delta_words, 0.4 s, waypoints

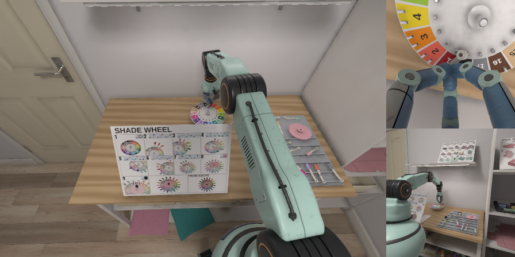R 90 663 723, 4 100 6, -97 3 24, 0, tips 0 -6 146, 4 3 146, -5 2 145. Base. Camera 741, 0 78 63, 100 0 0

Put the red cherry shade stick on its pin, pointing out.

R down 4 tipaway 0 open 35t500525483i470482471m531483472 B500500500
